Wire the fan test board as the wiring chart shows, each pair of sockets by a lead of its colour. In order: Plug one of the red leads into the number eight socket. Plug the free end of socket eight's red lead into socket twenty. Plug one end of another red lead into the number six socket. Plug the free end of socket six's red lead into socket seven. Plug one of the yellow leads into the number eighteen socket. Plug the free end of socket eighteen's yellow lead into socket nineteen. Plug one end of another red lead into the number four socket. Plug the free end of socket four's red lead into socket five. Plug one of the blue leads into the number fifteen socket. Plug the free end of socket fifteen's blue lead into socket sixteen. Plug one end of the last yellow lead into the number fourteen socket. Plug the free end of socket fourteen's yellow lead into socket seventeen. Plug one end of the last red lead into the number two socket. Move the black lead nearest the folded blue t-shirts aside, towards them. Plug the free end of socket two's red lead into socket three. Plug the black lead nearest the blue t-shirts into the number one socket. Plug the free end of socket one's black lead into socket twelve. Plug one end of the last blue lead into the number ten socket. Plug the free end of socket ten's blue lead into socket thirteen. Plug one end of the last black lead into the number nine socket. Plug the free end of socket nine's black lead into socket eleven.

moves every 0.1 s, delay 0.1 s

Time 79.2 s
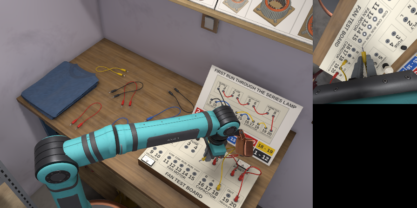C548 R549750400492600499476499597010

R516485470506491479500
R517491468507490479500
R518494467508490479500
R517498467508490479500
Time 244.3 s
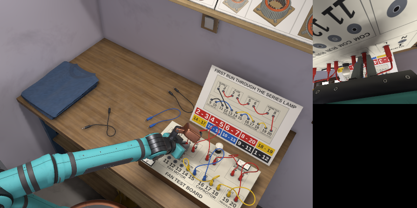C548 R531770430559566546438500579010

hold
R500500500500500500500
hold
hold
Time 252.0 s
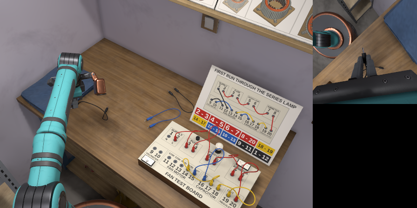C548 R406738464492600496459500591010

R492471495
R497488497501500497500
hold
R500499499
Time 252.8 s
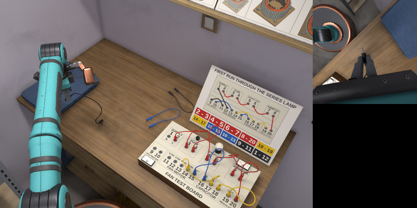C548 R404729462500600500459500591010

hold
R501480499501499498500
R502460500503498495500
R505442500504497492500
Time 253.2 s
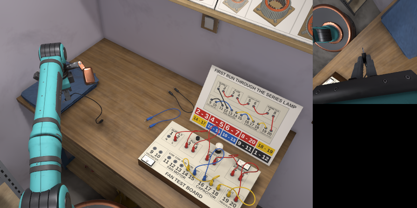C548 R404726462501600500458500591010

R511436499505497491500
R525442497505497490500
R541453495505497490500
R557471493505497490500
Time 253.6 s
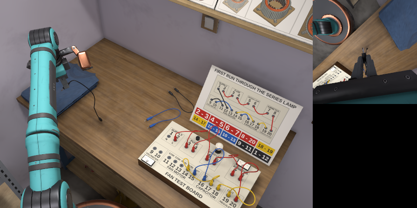C548 R409707462511599506455500589010

R566486492505497490500
R570498491505497490500
R571506491506497489500
R570514491506497489500
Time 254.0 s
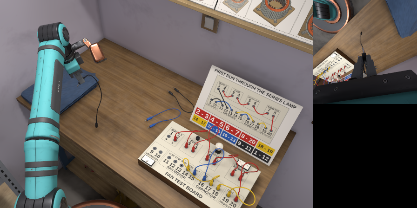C548 R427702460520597511452500588010

R567522492506497489500
R560532492506497489500
R553542492506497490500
R545551491506497490500
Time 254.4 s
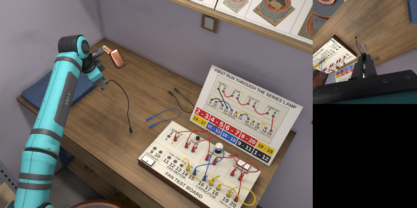C548 R451710457531593519448500586010

R540556491506497490500
R540555490506497490500
R543552489506497491500
R549547487507497491500
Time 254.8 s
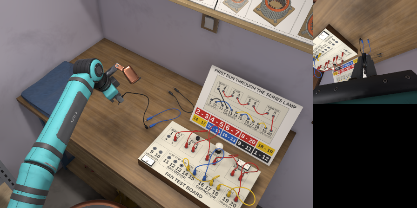C548 R465728455540588526445500584010

R554542486507497491500
R558537485506498491500
R560533485506498491500
R561531485506498491500
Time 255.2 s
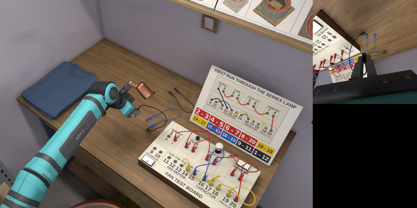C548 R480740451546583532443500582010

R562530485506497491500
R559530486506497491500
R554531488506498492500
R543530492505499493500
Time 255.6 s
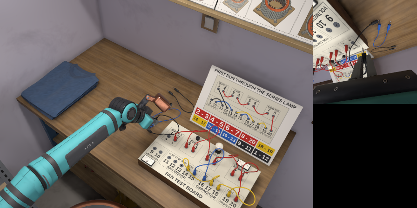C548 R502752446552575540439500580010

R533529496503499495500
R521527499
R514524502
R507516501
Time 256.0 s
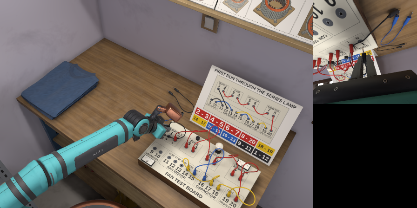C548 R512762445555571543438500579010

hold
hold
hold
hold
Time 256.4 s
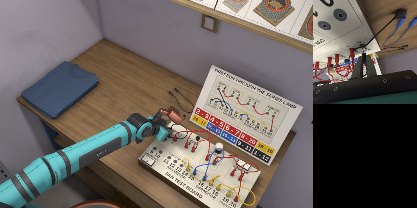C548 R514765445556571543438500579010

R500501499501500500505
R500503500
R500505500
R500506500
R500506499
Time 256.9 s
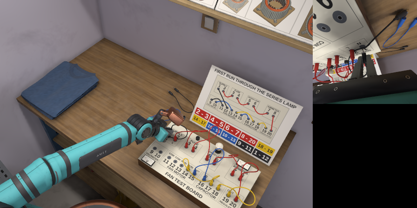C548 R514766445556571544438500579010

R498504497
R496502496
R495500495
R493501494
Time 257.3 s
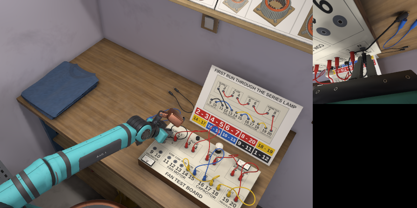C548 R513767445556570544438500579011

R494502494
R496505496
R498507497
R499508498
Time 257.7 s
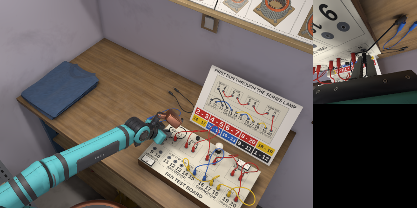C548 R512768444556570544438500579011

R500508499
R500508499
R500510500
hold
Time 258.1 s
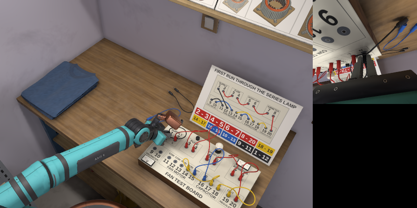C548 R512770444556570544439500579011

hold
hold
R500499500500500500500
hold
hold
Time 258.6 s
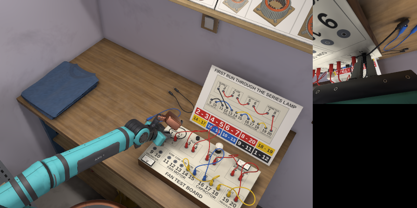C548 R512770444557569544439500579011

hold
R500499499
hold
hold
hold
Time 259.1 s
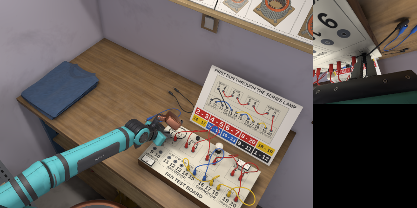C548 R512770444557569544439500579011

R500499499500500500510
R500499499500500500509
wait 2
R499498499
R496491497499500501500
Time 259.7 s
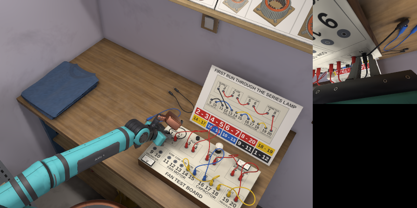C548 R512770444557570544439500579020

R493482494498500502500
R491469493496502505500
R490461493493505510503
R491455495490507514500
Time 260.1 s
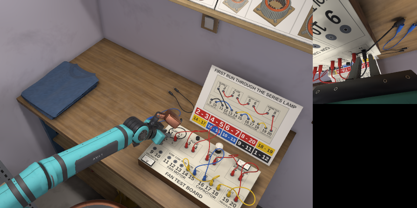C548 R509764442555573542439500580022

R492454497488508517500
R491453499487509518500
R487454500488509519503
R478459502488509519500
